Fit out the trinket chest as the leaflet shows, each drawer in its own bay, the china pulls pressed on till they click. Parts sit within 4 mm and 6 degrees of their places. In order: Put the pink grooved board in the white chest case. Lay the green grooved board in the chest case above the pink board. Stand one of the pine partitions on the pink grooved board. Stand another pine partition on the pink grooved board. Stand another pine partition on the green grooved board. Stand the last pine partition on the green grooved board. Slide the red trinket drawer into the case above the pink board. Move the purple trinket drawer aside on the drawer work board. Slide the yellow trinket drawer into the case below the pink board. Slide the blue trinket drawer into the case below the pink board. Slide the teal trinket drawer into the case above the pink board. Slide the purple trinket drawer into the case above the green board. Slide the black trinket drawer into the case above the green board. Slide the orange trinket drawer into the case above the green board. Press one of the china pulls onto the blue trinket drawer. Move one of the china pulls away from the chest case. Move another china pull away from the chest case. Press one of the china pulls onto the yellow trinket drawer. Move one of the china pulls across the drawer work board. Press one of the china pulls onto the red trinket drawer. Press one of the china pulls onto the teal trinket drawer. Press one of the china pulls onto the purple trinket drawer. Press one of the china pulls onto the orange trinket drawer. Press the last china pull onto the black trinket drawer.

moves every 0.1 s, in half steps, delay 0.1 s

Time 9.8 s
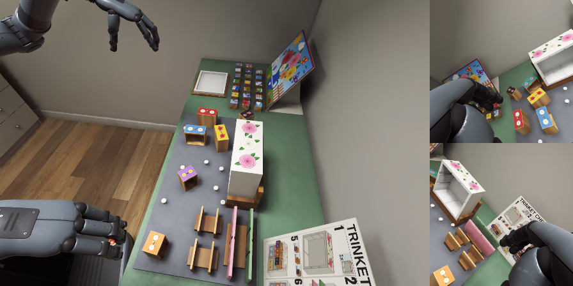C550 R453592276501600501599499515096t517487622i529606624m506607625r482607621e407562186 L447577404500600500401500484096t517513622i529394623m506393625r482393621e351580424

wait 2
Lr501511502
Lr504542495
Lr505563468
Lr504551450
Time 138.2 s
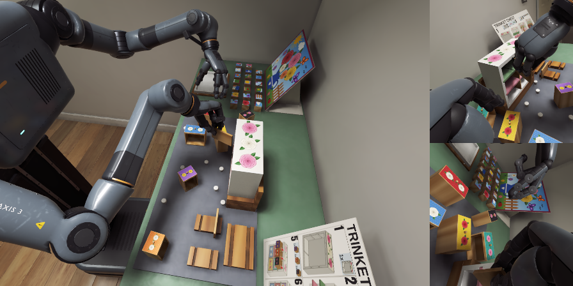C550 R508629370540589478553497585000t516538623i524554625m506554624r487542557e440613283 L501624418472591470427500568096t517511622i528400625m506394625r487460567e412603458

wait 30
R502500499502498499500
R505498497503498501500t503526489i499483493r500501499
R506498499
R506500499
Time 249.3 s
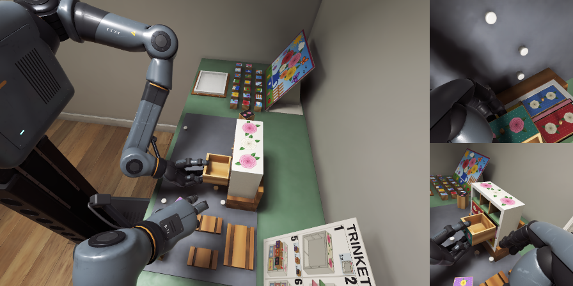C550 R484623298482591538589499545096t517489622i529603624m506606625r487540567e406545221 L501648344599487510487401502040t516482624i526427625m506426625r486458557e467577403

L506500499
L509498499
L509498499
L509500499
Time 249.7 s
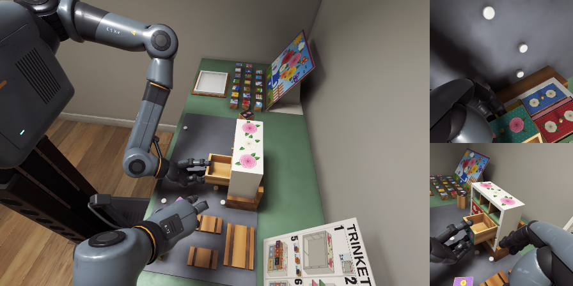C550 R484623298482591538589499545096t517489622i529603624m506606625r487540567e406545221 L503648344599487510487401502040t516482624i526427625m506426625r486458557e467576403

hold
hold
hold
hold
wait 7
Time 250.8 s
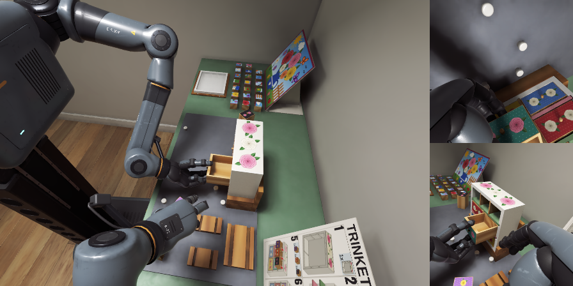C550 R484623298482591538589499545096t517489622i529603624m506606625r487540567e406545221 L503648344599487510487401502040t516482624i526427625m506426625r486458557e467576403

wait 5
L513500499
L526500496
L535500495
L539500495501500497500e503492489
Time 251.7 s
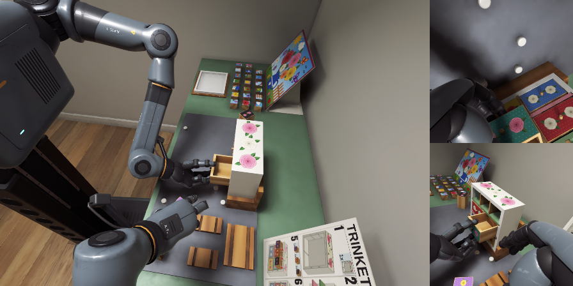C550 R484623298482591538589499545096t517489622i529603624m506606625r487540567e406545221 L508648343599487510487401502040t516482624i526427625m506426625r486458557e467576403

L535502495
L527500495
L515498498
L506500501
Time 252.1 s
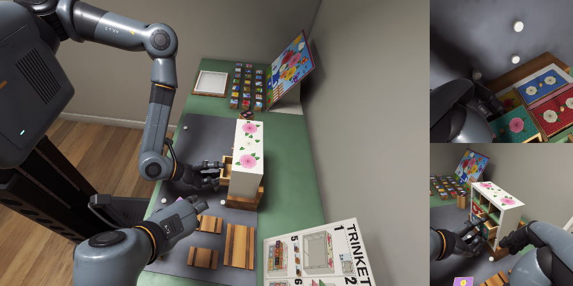C550 R484623298482591538589499545096t517489622i529603624m506606625r487540567e406545221 L514648342598486510486401502040t517483624i526427624m506426625r486458557e467575401

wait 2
Lt503480496i499511498
Lt501490499i500505499m500505499
Lt499500500i500499500m500500501
Lt500501500m500499500
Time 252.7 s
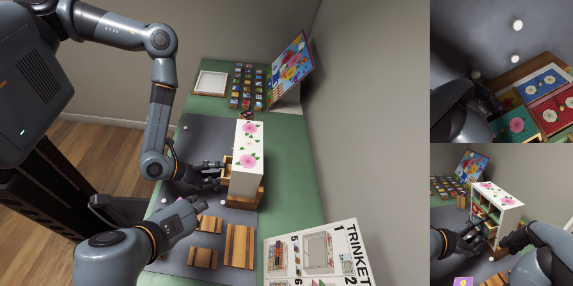C550 R484623298482591538589499545096t517489622i529603624m506606625r487540567e406545221 L514649342598486510486401502041t516484624i526426625m506426625r486458557e467575401

Lt500501500i500499500m500498500
Lt500502500i500498500m500498499
Lt500503500i500497500m500497500
Lt500507500i501491500m500492500r500501504
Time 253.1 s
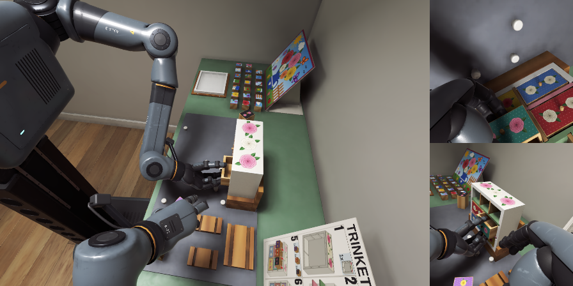C550 R484623298482591538589499545096t517489622i529603624m506606625r487540567e406545221 L514649342598486510486401502046t516486624i526424625m506423625r486458557e467575401

Lt500505500r500502506
Lr500502507
Lr500501505
L489498502t501500500r500500504
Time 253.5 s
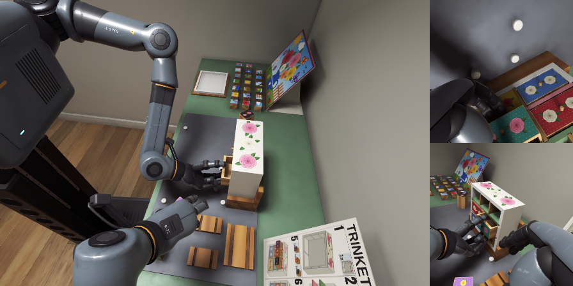C550 R484623298482591538589499545096t517489622i529603624m506606625r487540567e406545221 L514649342598486510486401502059t516491624i527416625m506416625r487460564e467575401

L476498503
L468492508500496500500
L465484515500490500500
L474472519500486500500
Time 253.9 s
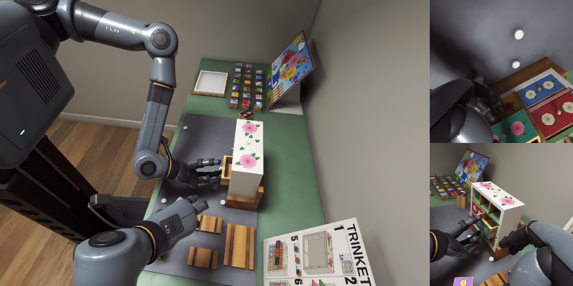C550 R484623298482591538589499545096t517489622i529603624m506606625r487540567e406545221 L508647344598486513486401501059t517491624i527416625m506416625r487460566e467575403

L489464521500482500500
L508464516500480500500
L521474511500484500500
L531484504
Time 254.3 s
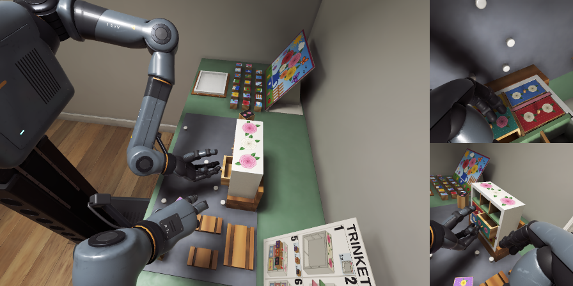C550 R484623298482591538589499545096t517489622i529603624m506606625r487540567e406545221 L508640348596487526486401500059t517491624i527416625m506416625r487460566e467573405

L537492499502496499500
L533498496
L527500498
L515500498
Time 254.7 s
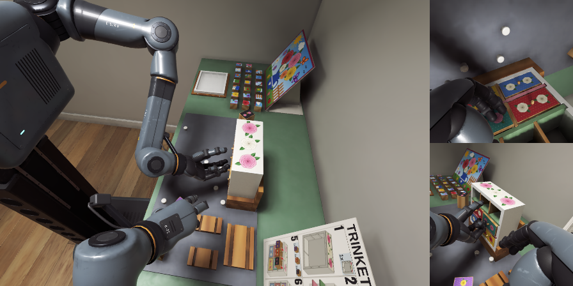C550 R484622298482591538589499545096t517489622i529603624m506606625r487540567e406545221 L515639348595487528486401499058t517491624i527416625m506417624r487460566e468573404

hold
hold
L503500501m500498501
L500500500
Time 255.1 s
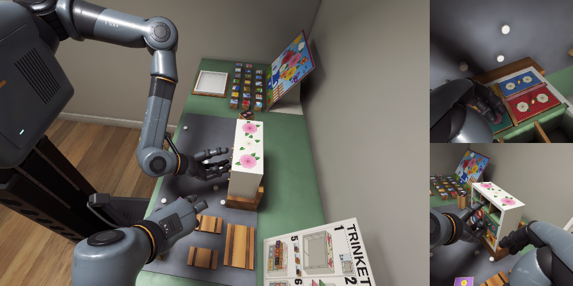C550 R484622298482591538589499545096t517489622i529603624m506606625r487540567e406545221 L515639348595487527487401499058t517491624i527416625m506417624r487460566e468572404

L500500500499500498500
hold
hold
Lm500498500
hold
Lm500497500
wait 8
Lm500498501
hold
hold
L503500501
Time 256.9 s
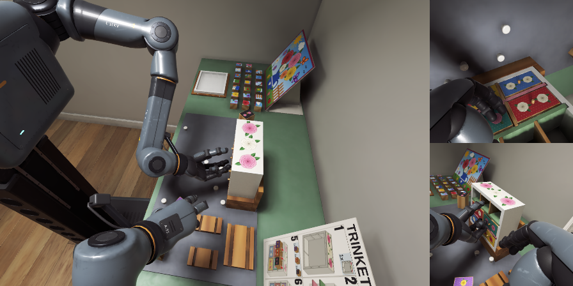C550 R484622298482591538589499545096t517489622i529603624m506606625r487540567e406545221 L515639348595486527486401499059t517491624i527416625m506416625r487460566e468573404

R500506504499498498500t500509501i500497500m500497499 L499498503
R498524515496490498500t500510501i499492500m500491499 L487494506497496502500
R496544531493480497500t500509501i499490500m500488500 L477490512493492507500e501490513
R492560545491470494500t500503501i500498500m500499501 L476482522488482515500m500501499
R489572551489466490500t500510501i500501500m500497501r500500499 L479472531480474522500m500502499
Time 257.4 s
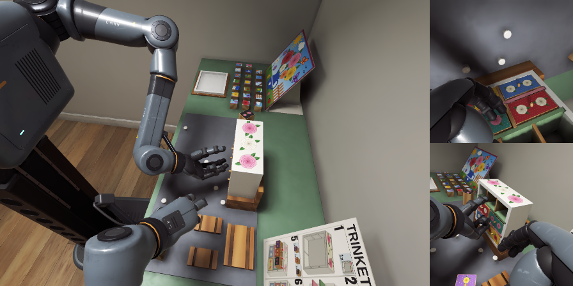C550 R484629302480592533584499554079t517499623i528593625m506596624r487540567e414549223 L511637350594491532490401502060t517491624i527416625m506414625r487460566e468571407

R489574554489464490500t500503500i500499499m500496500r500499500 L485470537475466527500
R489570554489466490500i500499499m500496500r500500501 L490472541471460530500
R490560544490472492500i500498499m500497499r500500501 L491478543470458531500
R493544530494480494500m500499500 L490482544470458531500
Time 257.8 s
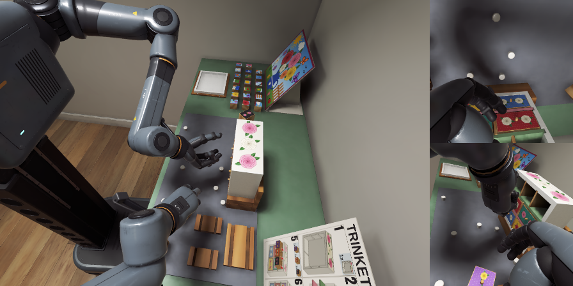C550 R481645313479596519567499574074t517503624i528594625m506593625r487540567e428558228 L508632359582519555508403522059t517491624i527416625m506416624r487460566e466569419

R495520515498490497500t500499500 L489486542468458529500
R498504504 L487488541467458527500
L486488542467456527500e479490553
L486488542467456527500e476490552
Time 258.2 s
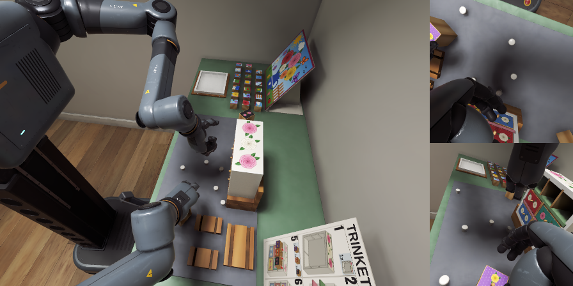C550 R481650316480597516562499579074t517501624i528592624m506592625r487540567e429560229 L504631369554550568517415549059t517491624i527416625m506416624r487460566e462567431

L489490542468456524500
L490492544468456524500
L490490544467456523500
L491488546468454520500
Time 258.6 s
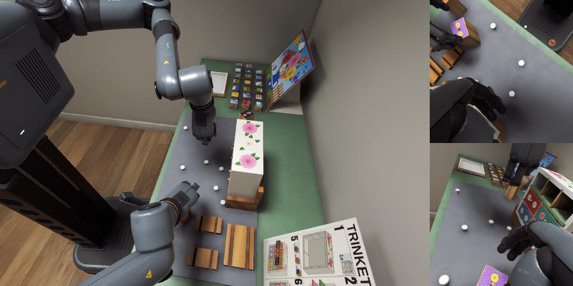C550 R481650316480597516562499579074t517501624i528592624m506592625r487540567e429560229 L500629378520574564511433573059t517491624i527416625m506416624r487460566e455567443

L492488547468454520500
L495488550467454518500
L499488552467452516500
L501488556466452514500
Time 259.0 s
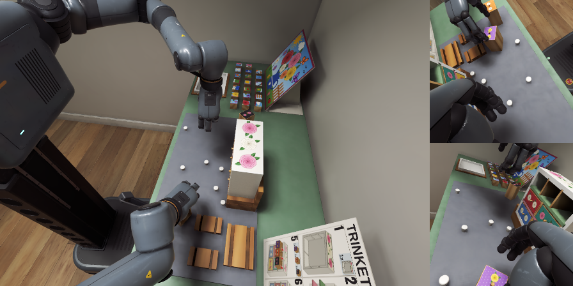C550 R481650316480597516562499579074t517501624i528592624m506592625r487540567e429560229 L498627388488589545491454588059t517491624i527416625m506416624r487460566e444565455

L502486560465452512500
L504484563466452509500
L506484567468452508500e435470540
L508488570466452507500e436470533
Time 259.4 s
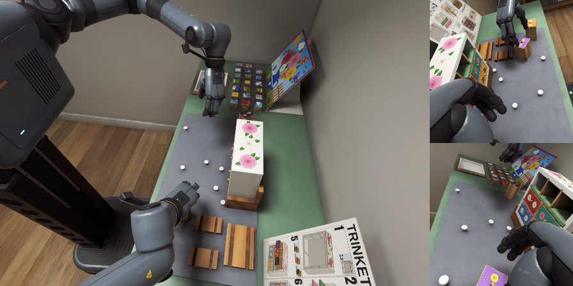C550 R481650316480597516562499579074t517501624i528592624m506592625r487540567e429560229 L498624400470595512460476589059t517491624i527416625m506416624r487460566e430561465

L511492571464452503500e435474528
L510498566468456501500e449476520
L509506556474464500500
L505508542481474500500
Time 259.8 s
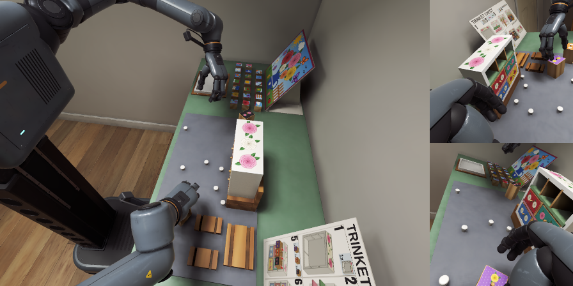C550 R481650316480597516562499579074t517501624i528592624m506592625r487540567e429560229 L500622414470593478432495574059t517491624i527416625m506416624r487460566e418555470

L504506521
L500502504497498499500
L499500498500500500500
hold
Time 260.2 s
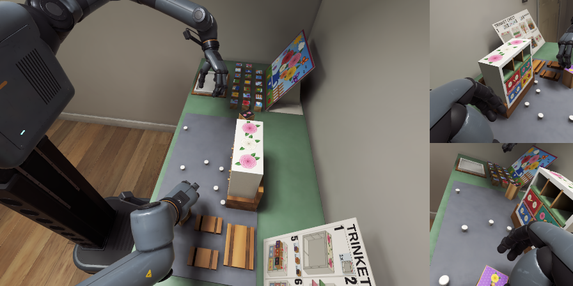C550 R481650316480597516562499579074t517501624i528592624m506592625r487540567e429560229 L501623418472591469427500568059t517491624i527416625m506416624r487460566e416555471

hold
R501516502
R501534502
R500544500
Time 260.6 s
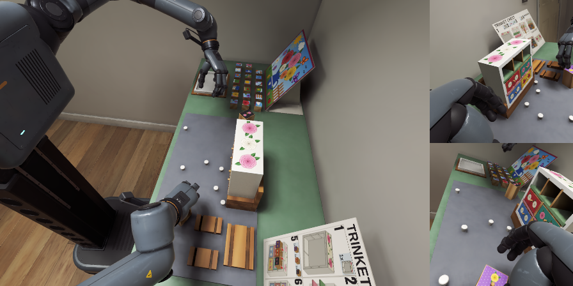C550 R481652316480597516562500579074t517501624i528592624m506592625r487540567e430563230 L501623418472591470427500568059t517491624i527416625m506416624r487460566e416555471

R500544500499498498500
R500536500
R500526500500500500500 L500500500
R498514501
